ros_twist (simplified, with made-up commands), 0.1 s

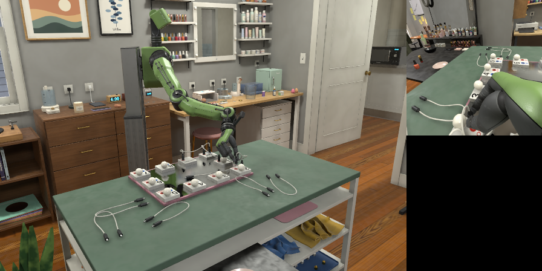R 378 -796 916, 38 -50 -78, -81 -59 -2, 1, tips 13 34 125, 16 56 127, 6 45 65, -10 42 59. Base. Camera 121 -2065 1415, 9 95 -29, 99 -10 -2

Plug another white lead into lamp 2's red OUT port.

twist: {linear: {x: -0.004, y: -0.001, z: -0.035}, angular: {x: -0.03, y: 0.00, z: 0.06}}
gripper: {position: 0.000}
thumb: {thumb_x: 0.000, thumb_y: 0.000, thumb_z: 0.000}
index: {index_x: 0.000, index_y: 0.000, index_z: 0.000}
middle: {middle_x: 0.000, middle_y: 0.000, middle_z: 0.000}
ring: {ring_x: 0.000, ring_y: 0.000, ring_z: 0.000}
cmd_vel: {linear: {x: 0.000, y: 0.000}, angular: {z: 0.00}}
